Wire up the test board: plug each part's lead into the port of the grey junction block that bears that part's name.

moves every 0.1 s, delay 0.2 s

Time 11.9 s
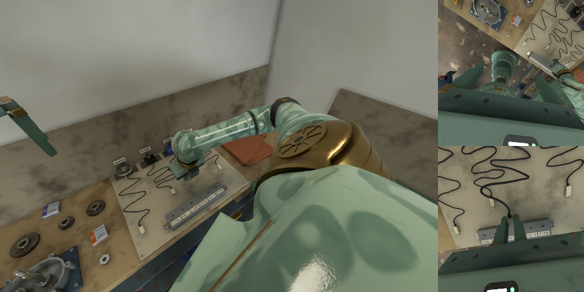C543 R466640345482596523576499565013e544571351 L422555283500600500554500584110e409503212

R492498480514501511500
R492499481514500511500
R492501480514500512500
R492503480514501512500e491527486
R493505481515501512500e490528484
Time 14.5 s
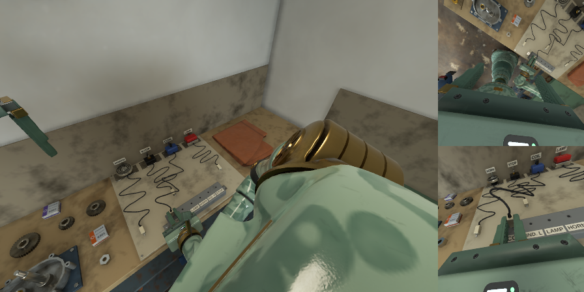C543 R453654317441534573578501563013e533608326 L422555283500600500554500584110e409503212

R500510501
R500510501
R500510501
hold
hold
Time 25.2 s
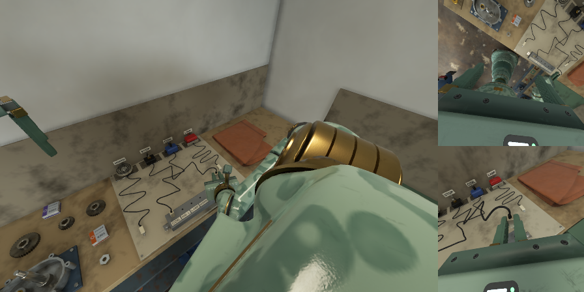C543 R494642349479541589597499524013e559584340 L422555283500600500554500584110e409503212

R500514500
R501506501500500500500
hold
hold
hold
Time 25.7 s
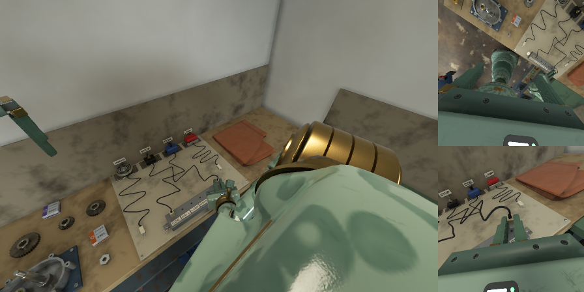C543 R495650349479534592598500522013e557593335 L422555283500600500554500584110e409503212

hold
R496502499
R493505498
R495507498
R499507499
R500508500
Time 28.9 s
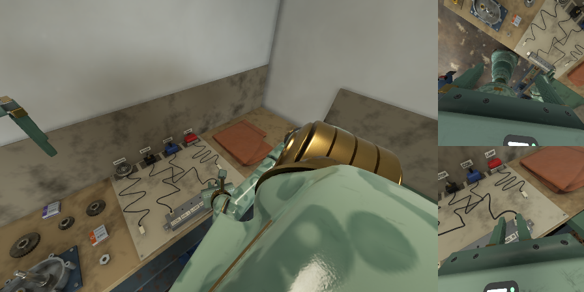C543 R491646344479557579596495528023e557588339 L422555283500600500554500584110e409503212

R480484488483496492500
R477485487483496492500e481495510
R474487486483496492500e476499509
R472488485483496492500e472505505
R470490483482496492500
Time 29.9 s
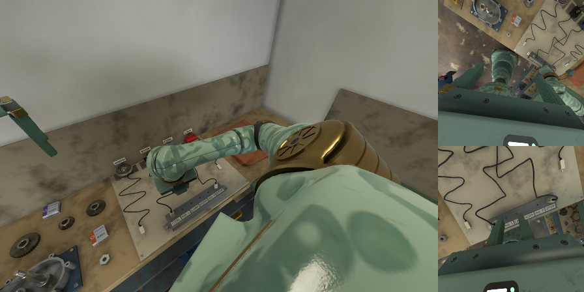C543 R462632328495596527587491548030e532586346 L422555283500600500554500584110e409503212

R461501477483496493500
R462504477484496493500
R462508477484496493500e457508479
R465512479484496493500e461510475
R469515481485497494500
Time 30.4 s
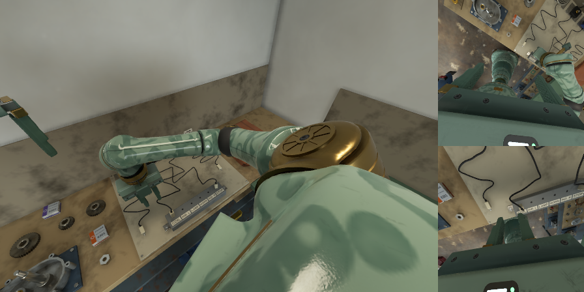C543 R441633316510599496581494558030e507588341 L422555283500600500554500584110e409503212

R477516486488498495500
R486517491491498497500
R494514496495499498500
R499509499
R500503500500500501500
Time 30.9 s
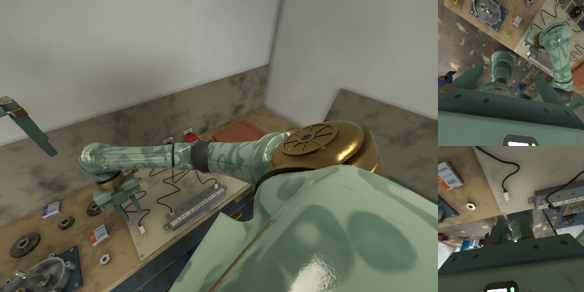C543 R428641308522594474578499563030e490591329 L422555283500600500554500584110e409503212

hold
hold
R500509499
R499519498
R499527498
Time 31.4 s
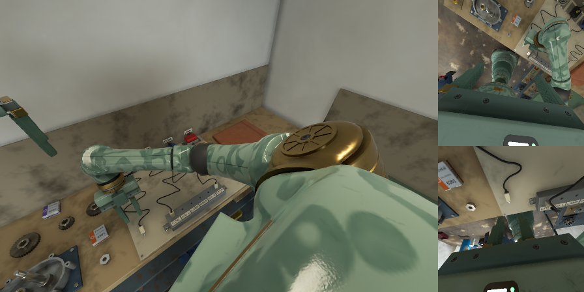C543 R428643308522594473577500563030e489592327 L422555283500600500554500584110e409503212

R499532499
R500535499
R500534500
R500527500
R500519500
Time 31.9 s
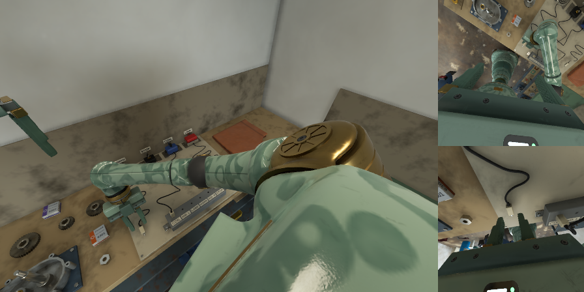C543 R427660307522594473577500563030e488597320 L422555283500600500554500584110e409503212

R500512500
R500506499
hold
hold
R500502499500500500470
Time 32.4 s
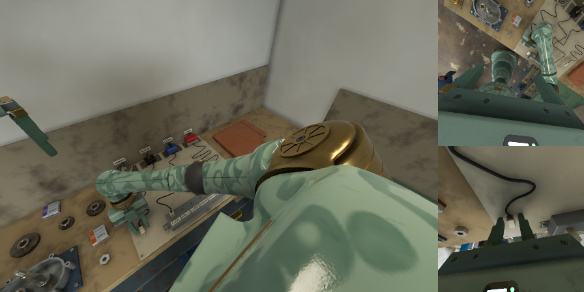C543 R427667307522594474577500563030e485599316 L422555283500600500554500584110e409503212

hold
hold
hold
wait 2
R501490500500500501500
R501477500502500501500
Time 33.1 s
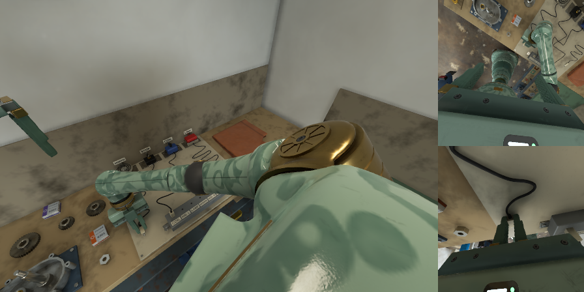C543 R427667307522594474577499563013e486599316 L422555283500600500554500584110e409503212

R501464502505500503500
R502457503508501504500
R505456507510502505500
R508459511513502507500
R512465514514502508500
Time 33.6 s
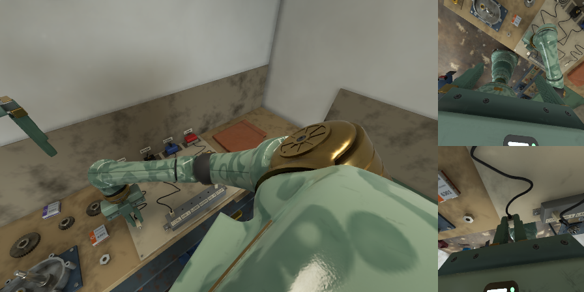C543 R428651308516597483578498562013e491598323 L422555283500600500554500584110e409503212

R515471516515503507500
R518477518515503508500e522493517
R521482520516503508500e526496515
R524487521516503508500
R526490521516503508500
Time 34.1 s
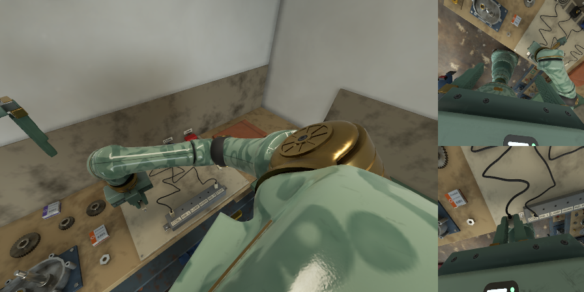C543 R435635317499600509582495557013e502592335 L422556283500600500554500584110e409503212

R528492521516503508500
R529495520515503508500
R530497519515503508500
R530498518516503508500
R530500516516503508500
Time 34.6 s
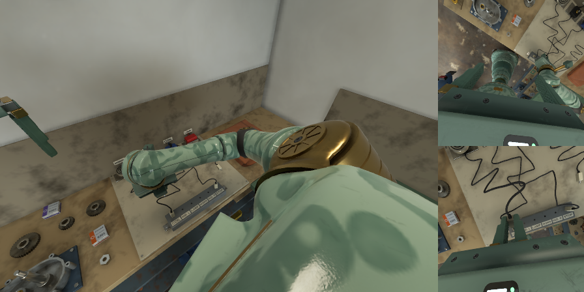C543 R450630328484591538586494551013e519590342 L422556283500600500554500584110e409503212

R530502514516503509500
R529503512516503509500
R528505509516503508500
R526507506516503508500
R524510504516503509500
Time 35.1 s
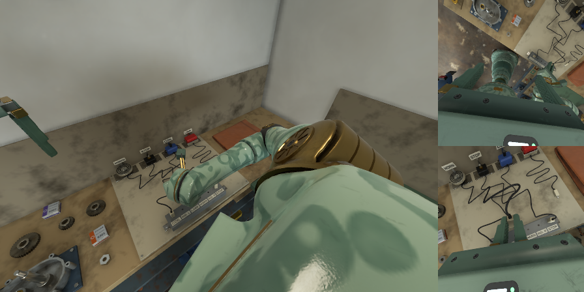C543 R466631336473573563590495544013e538588344 L422556283500600500554500584110e409503212

R521514502516503509500
R518519500516503508500
R513524498514503508500
R508528498512502507500
R504527499509501505500
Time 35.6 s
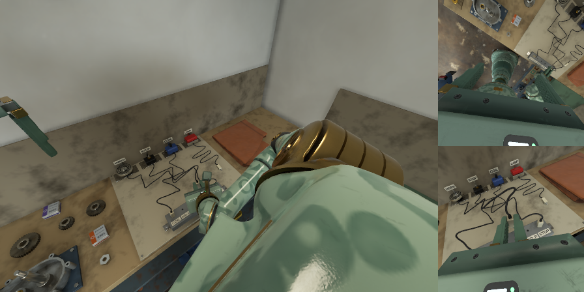C543 R478639337468546582593497538013e548592339 L422556283500600500554500584110e409503212

R502522500505501503500
R501513500
R500505500500500500500
hold
R500500500
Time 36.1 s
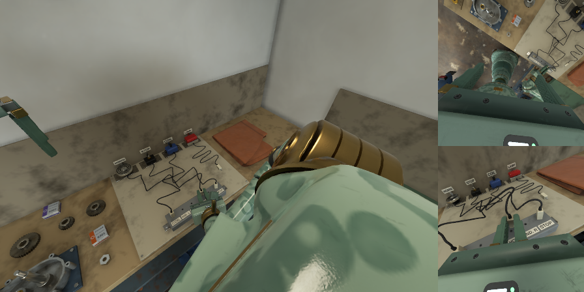C543 R479650337466534588593500536013e547600333 L422556283500600500554500584110e409503212

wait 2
R496502499
R493505498
R495506498
R499507499
R501508500
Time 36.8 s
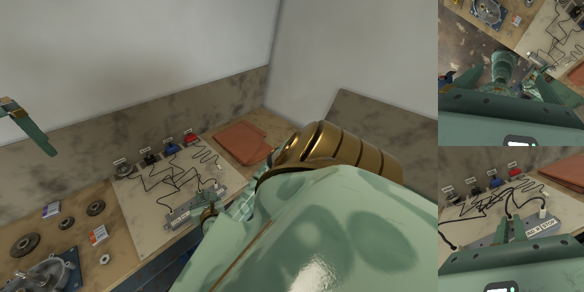C543 R477652337466534588593500536013e545601332 L422556283500600500554500584110e409503212

R500508500
R500509500
R500511500
R501511501
R500509501
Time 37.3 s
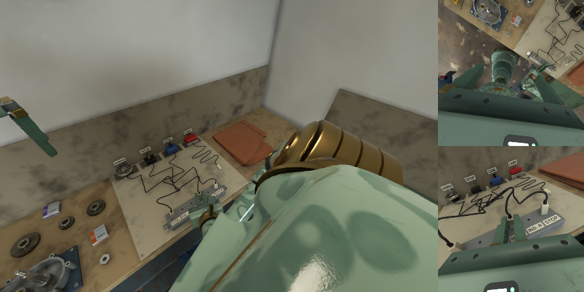C543 R477654337466533588593500536013e544602331 L422556284500600500554500584110e409503212

hold
hold
hold
R500504501
R500500501
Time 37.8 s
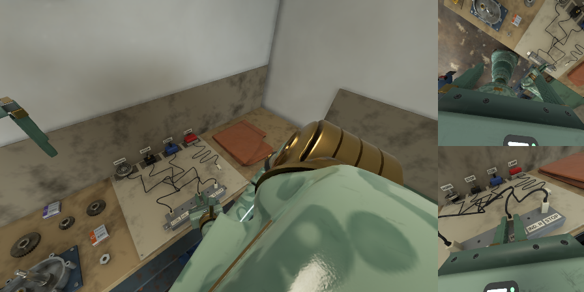C543 R477655337466531589593500536013e543603331 L422556284500600500554500584110e408503212

R500499501
hold
R500499500
hold
R500499500500500500510
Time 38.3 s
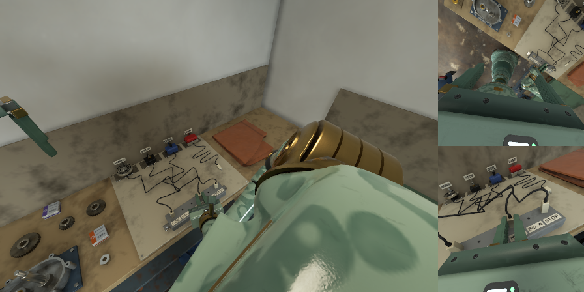C543 R477655336466534588593500536013e544602331 L422555283500600500554500584110e409503212

hold
hold
hold
hold
R502496497499500499500
R503492494496500498500
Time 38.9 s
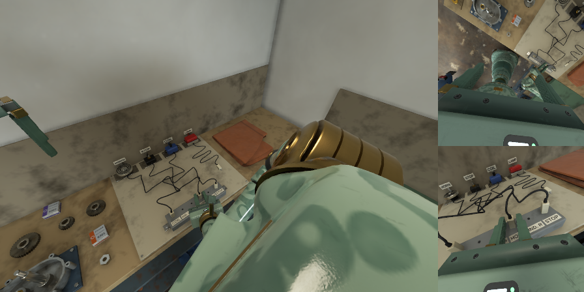C543 R477655336466534588593500536023e544602331 L422556283500600500554500584110e409503212

R503488494492499496500
R503485497489498494500e505483516
R503482501486498493500
R503481504484499492500
R504481508483499492500
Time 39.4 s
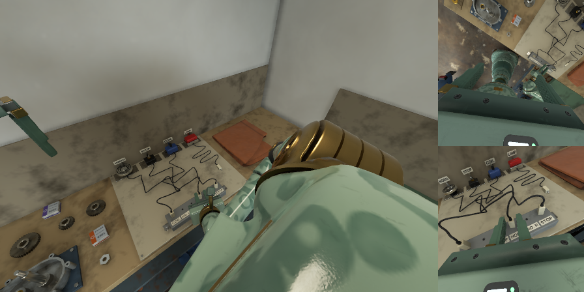C543 R479649335468549581592498538023e546598335 L422555283500600500554500584110e409503212

R505481511483498492507
R505483513483498492500
R506485515484498492500
R507487518484498491500
R508488520483498491500
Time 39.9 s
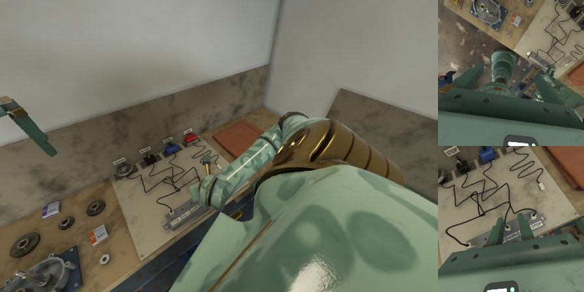C543 R481640340475576560591496542030e551579346 L422555283500600500554500584110e409503212

R508490522483499492500
R509491523483499492500
R509494524483498492500
R509496526483498492500
R510499527483498492500
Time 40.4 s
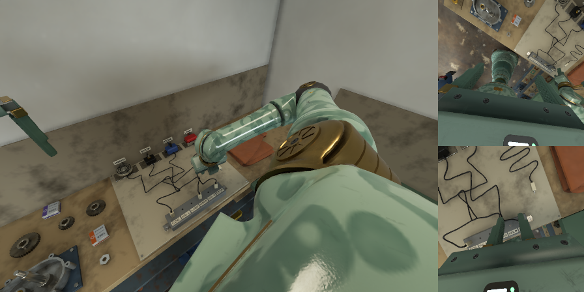C543 R485634352488594533588495546030e558560350 L422555283500600500554500584110e409503212

R511501528484498492500
R511505529484498493500
R511509528483498492500
R511513528483498492500
R511518527484498492500
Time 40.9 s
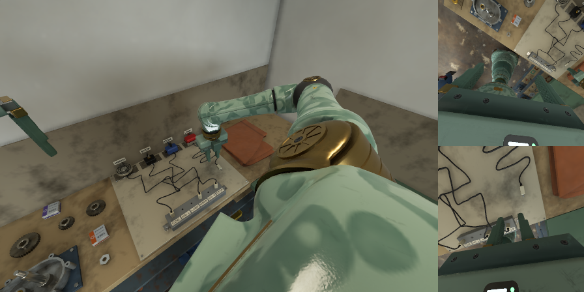C543 R491636368502600502586497551030e558557351 L422555283500600500554500584110e409503212

R510524523486498493500
R508528518487498494500
R506527511491499495500
R503523506495499496500
R502514502
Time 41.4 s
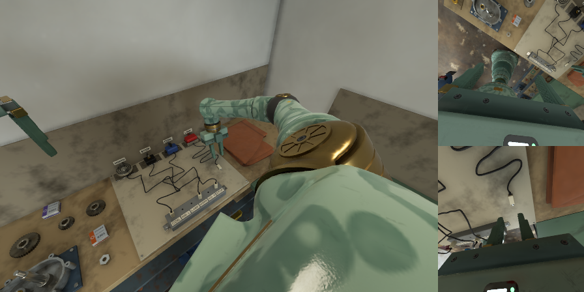C543 R496648380516595474584501554030e543569352 L422555283500600500554500584110e409503212

R501506500
hold
hold
hold
R501507500
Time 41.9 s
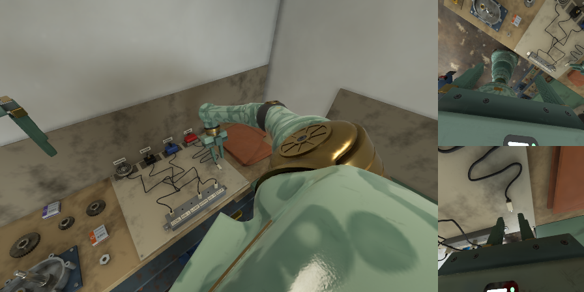C543 R497653382519594472584500555030e536574351 L422555283500600500554500584110e409503212

R501515500
R501522500
R501525500500500500500
R500522500
R500516500
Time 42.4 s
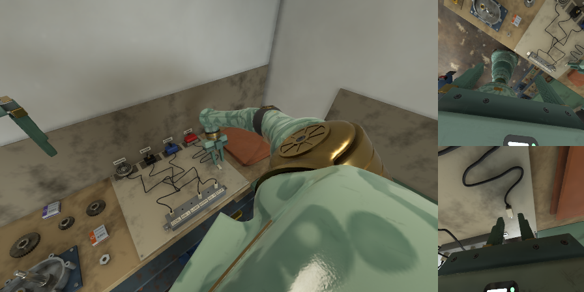C543 R497660382519594471584500555030e534577350 L422555283500600500554500584110e409503212

R500509500
R500504500
R500501500
hold
R500500500500500500470
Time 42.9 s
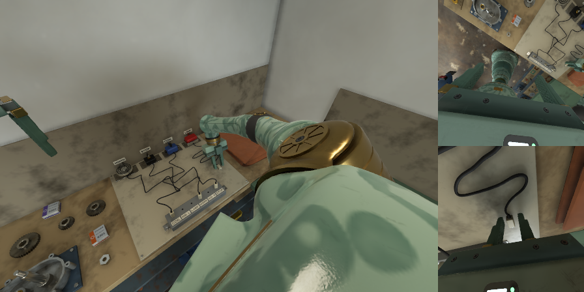C543 R497667382519594471584500555030e529582348 L422555283500600500554500584110e409503212

hold
hold
R500499499
hold
hold
hold
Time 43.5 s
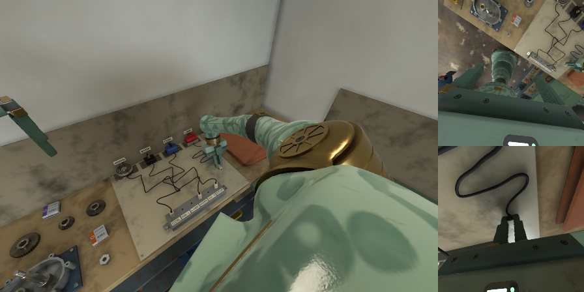C543 R497667382519594471584500555013e529582348 L422555283500600500554500584110e409503212

hold
R501499500
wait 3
R500488500
R500476500502500501500e519483508
R499466500505500503500e530474509
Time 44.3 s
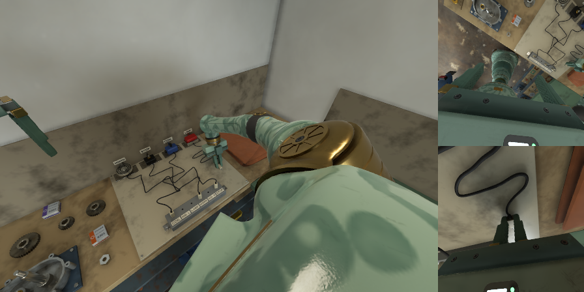C543 R497667382519594471584500555013e529582348 L422555283500600500554500584110e409503212

R498459499507500505500
R496456497510501507500
R493458495512501508500
R491464492514501508500
R488471489515501508500
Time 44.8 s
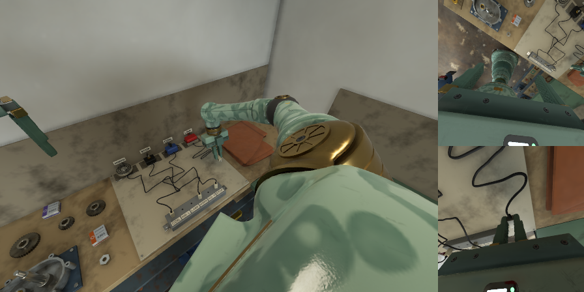C543 R496649382512598483584499554013e545568352 L422555283500600500554500584110e409503212

R486477486515500509500
R485482483514500509500
R484487480514500509500
R484490478515501509500
R484493475515501509500
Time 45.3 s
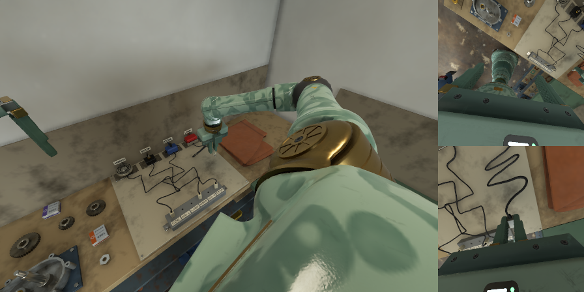C543 R489634375495599511585498553013e558556351 L422555283500600500554500584110e409503212

R484495473515500509500
R484497472515500509500
R484499472515500509500
R485500471515501509500
R486501470516501509500
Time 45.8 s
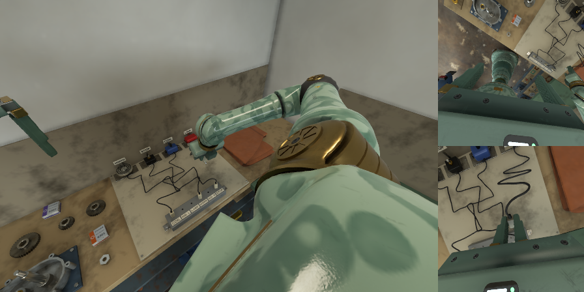C543 R480630361478590538585498552013e560556350 L422555283500600500554500584110e409503212

R488503470516501509500
R490505471516500509500
R491508471516500509500
R493510472515501509500
R496514475515501509500
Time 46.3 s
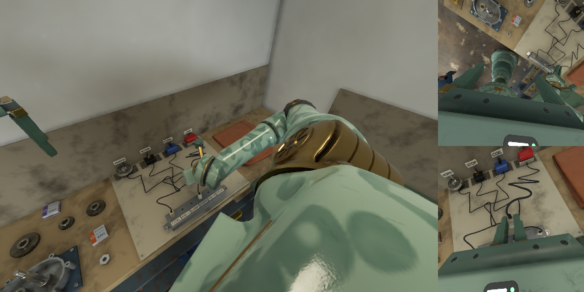C543 R473631345465571561586499551013e553574348 L422555283500600500554500584110e409503212

R498519478516501509500
R499524484515500509500
R500527489512500507500e491523483
R500526494508500505500
R500522499505500503500
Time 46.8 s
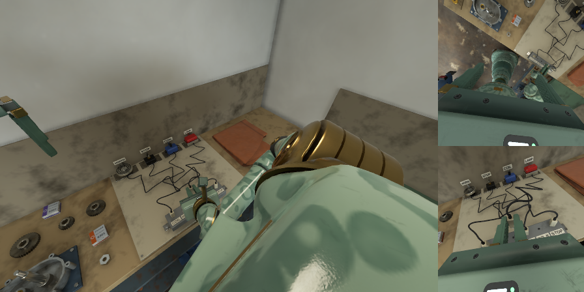C543 R471640332456543578587500549013e547596336 L422555283500600500554500584110e409503212

R500513501
R500505500
R500501500
hold
hold
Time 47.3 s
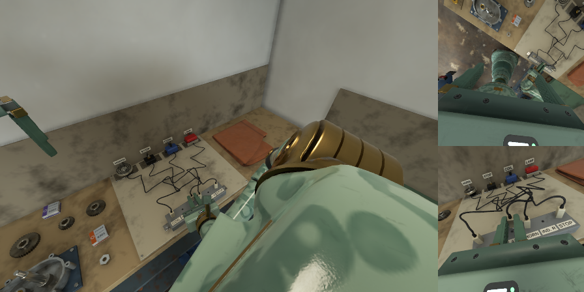C543 R471650331453534582587500550013e544601332 L422555283500600500554500584110e409503212

R498503499
R496506497
R497508497
R499508499
R500508500
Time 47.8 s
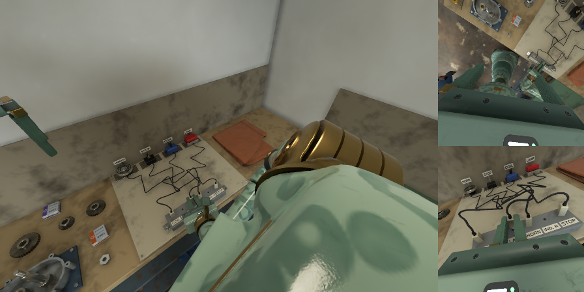C543 R469651330454534582587500549013e543602331 L422555283500600500554500584110e409503212

R500509501
R501510501
R501511501
R500512501
R500510501
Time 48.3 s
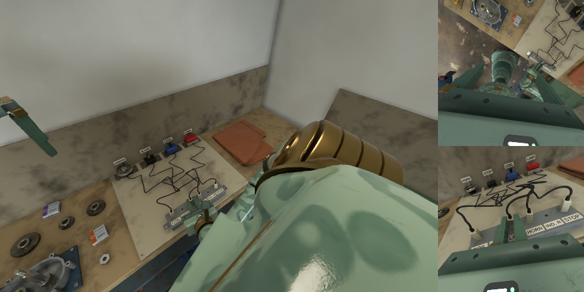C543 R469655330453533582587500550013e542604330 L422555284500600500554500584110e409503212

hold
hold
hold
R501505501
R501500501
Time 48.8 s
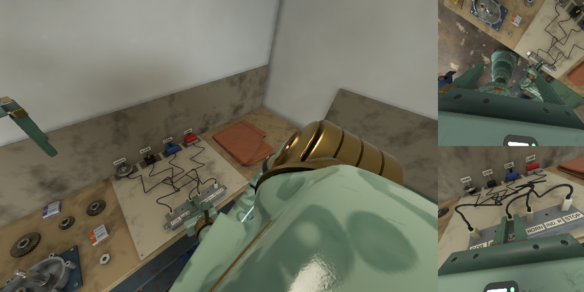C543 R469655330453531583587500549013e542604330 L422555284500600500554500584110e409503212

R500499501
hold
hold
hold
R501499500500500500510
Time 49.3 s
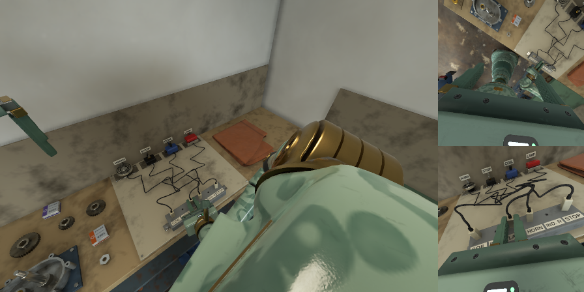C543 R469655330453534581587500550013e542603330 L422555283500600500554500584110e409503212

hold
hold
R502497496
R504493493
R505486490
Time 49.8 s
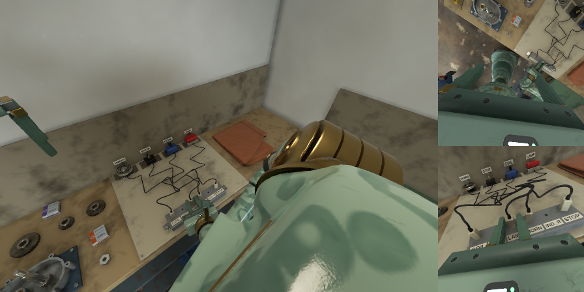C543 R469655330453534581587500550023e542603330 L422555283500600500554500584110e409503212

R506479489
R505472490e506497502
R504468493e505496503
R502467496e505495503
R501467497501500500540
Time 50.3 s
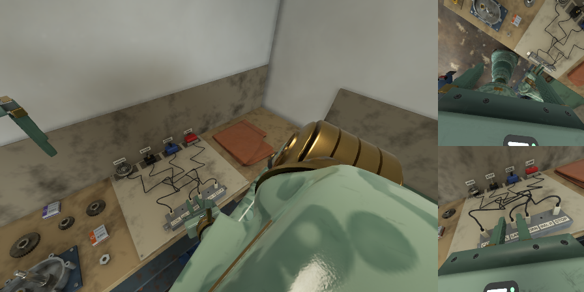C543 R472644325453535581587500550023e546603330 L422555283500600500554500584110e409503212

R500471498501500500540
R500478499501500500540
R500485500501500500521
R500491500
hold
